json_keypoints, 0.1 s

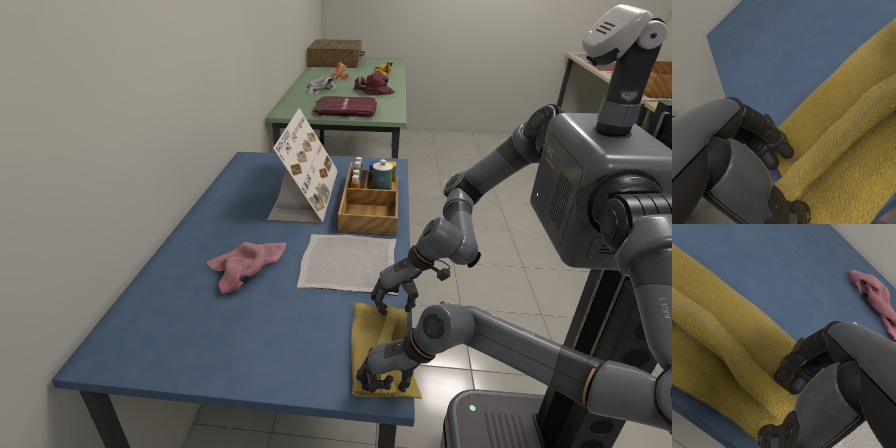R 446 53 34, -8 1 -100, 100 5 -7, 42, tips 17 17 123, 26 76 124, 6 76 125, -13 40 67. L 464 282 31, -6 0 -100, -99 10 6, 43, tips 17 -17 124, 26 -76 124, 6 -76 124, -13 -40 66. Base. Camera 500 901 789, 9 -85 -52, -99 -11 -1
{"right": {"points": [454.6, 52.3, 153.8, 414.6, 51.9, 36.4, 476.6, 54.9, 31.8], "thumb": [17.1, 17.3, 123.4], "index": [26.2, 76.3, 124.4], "middle": [5.6, 75.8, 124.8], "ring": [-13.1, 40.3, 66.8]}, "left": {"points": [471.4, 282.6, 150.4, 432.8, 285.6, 32.5, 495.1, 279.2, 28.7], "thumb": [17.2, -17.2, 123.5], "index": [26.2, -76.4, 124.4], "middle": [5.6, -76.5, 124.4], "ring": [-13.1, -40.1, 66.5]}, "base": [0.0, 0.0, 0.000]}

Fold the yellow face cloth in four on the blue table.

{"right": {"points": [460.8, 52.6, 166.0, 424.9, 51.6, 48.5, 477.5, 54.5, 44.3], "thumb": [17.0, 22.3, 123.4], "index": [26.3, 71.9, 124.4], "middle": [5.6, 71.7, 124.8], "ring": [-13.3, 39.8, 67.1]}, "left": {"points": [475.0, 282.0, 161.7, 440.1, 284.6, 43.7, 493.9, 279.0, 40.1], "thumb": [17.1, -21.3, 123.5], "index": [26.3, -72.8, 124.4], "middle": [5.6, -72.1, 124.4], "ring": [-13.3, -39.8, 66.8]}}
